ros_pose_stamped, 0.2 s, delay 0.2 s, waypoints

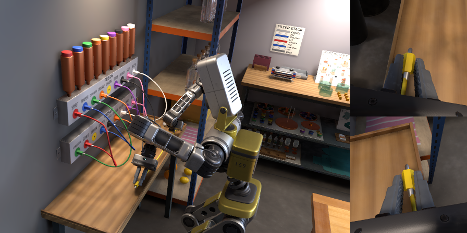R 385 -352 55, 4 -75 -66, -100 -7 2, 17. L 355 203 53, -3 76 -65, 100 4 -1, 17. Base. Camera -162 1294 1038, 29 -84 -46, -92 -37 10
right_pose: {position: {x: 0.3848, y: -0.3520, z: 0.0546}, orientation: {x: 0.669, y: -0.617, z: 0.297, w: 0.289}}
right_gripper: {position: 0.0173}
left_pose: {position: {x: 0.3555, y: 0.2034, z: 0.0529}, orientation: {x: -0.631, y: -0.653, z: -0.288, w: 0.303}}
left_gripper: {position: 0.0173}
base: {forward: 0.0000, left: 0.0000, turn_left: 0.000}

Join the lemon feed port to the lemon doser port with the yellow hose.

right_pose: {position: {x: 0.3245, y: -0.3410, z: 0.1087}, orientation: {x: 0.746, y: -0.556, z: 0.212, w: 0.300}}
right_gripper: {position: 0.0003}
left_pose: {position: {x: 0.3156, y: 0.2019, z: 0.0807}, orientation: {x: -0.712, y: -0.583, z: -0.270, w: 0.284}}
left_gripper: {position: 0.0003}
base: {forward: 0.0002, left: 0.0000, turn_left: 0.000}
